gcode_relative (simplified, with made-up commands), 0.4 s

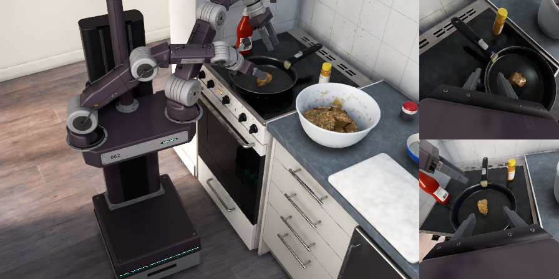R 92 471 125, -28 72 -64, 93 36 0, 75. L -65 641 116, 43 31 -85, 60 -80 1, 45. Camera 1412 -327 1143, -68 31 -67, 41 91 1

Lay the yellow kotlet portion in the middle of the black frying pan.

T2 G91 G1 X1.9 Y0.0 Z0.6
